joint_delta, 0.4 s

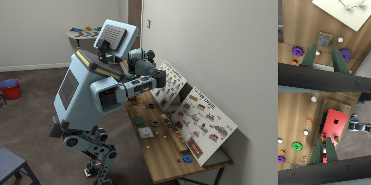R joints 129 10 -88 109 -82 91 -5, 384 27 122, 0 -1 -100, -97 -25 0, 9. L joints 120 21 -84 48 86 -93 -77, 682 231 74, -1 0 -100, 97 -23 -1, 36. Torso joints 345. Base. Camera -277 -1148 871, 45 73 -51, 86 -51 4

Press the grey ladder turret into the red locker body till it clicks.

R494501495500492496498491 L488502499506492513503500 B500500500
